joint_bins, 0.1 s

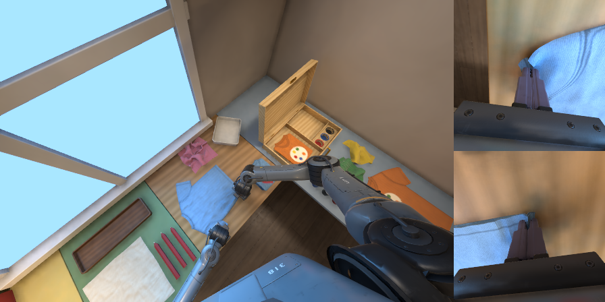R joints 33 32 -85 86 -52 -43 16, 297 -148 14, 0 0 -100, -94 -33 0, 5. L joints -14 17 -56 95 8 -73 -20, 158 35 15, -1 -1 -100, 94 33 -1, 2. Torso joints 622. Base. Head -25 67. Camera 213 -25 951, 36 -17 -92, -42 -91 0

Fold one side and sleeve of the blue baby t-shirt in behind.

129 126 130 127 119 128 133 18 125 128 133 134 125 123 126 4 128 128 128 128 128 128
